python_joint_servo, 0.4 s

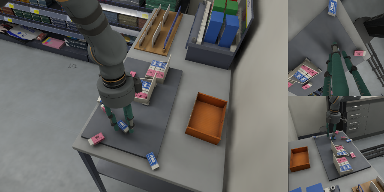R joints -19 65 52 109 -32 21 58, 435 -247 893, -7 -13 -99, -99 -10 8, 44. Torso joints 867. Camera 122 -396 1483, 60 17 -78, 31 -95 4
arm.servo_j([-0.325, 1.133, 0.902, 1.909, -0.564, 0.362, 1.014])
arm.gripper.move(0.044)
torso.move(0.867)

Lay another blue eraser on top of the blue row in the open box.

arm.servo_j([-0.333, 1.144, 0.923, 1.898, -0.576, 0.349, 1.031])
